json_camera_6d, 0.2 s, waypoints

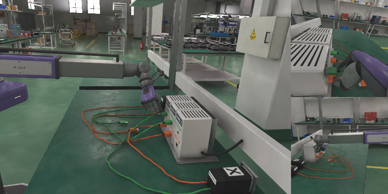R 67 70 1022, 47 86 20, -23 34 -91, 10, tips 15 27 122, 15 68 123, 6 36 87, -9 32 78, -18 32 70. Base. Camera 499, 4 -95 -32
{"arm": {"position": [0.067, 0.070, 1.022], "rotation": [0.855, -0.378, -0.354, -0.228, 0.339, -0.913], "gripper": 0.010, "thumb": [0.015, 0.027, 0.122], "index": [0.015, 0.068, 0.123], "middle": [0.006, 0.036, 0.087], "ring": [-0.009, 0.032, 0.078], "little": [-0.018, 0.032, 0.070]}, "base": [0.000, 0.000, 0.000]}

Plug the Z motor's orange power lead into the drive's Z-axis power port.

{"arm": {"position": [0.052, 0.056, 1.014], "rotation": [0.850, -0.381, -0.363, -0.235, 0.342, -0.910], "gripper": 0.017, "thumb": [0.015, 0.023, 0.122], "index": [0.015, 0.073, 0.123], "middle": [0.006, 0.036, 0.086], "ring": [-0.009, 0.031, 0.078], "little": [-0.017, 0.032, 0.069]}, "base": [0.000, 0.001, 0.000]}
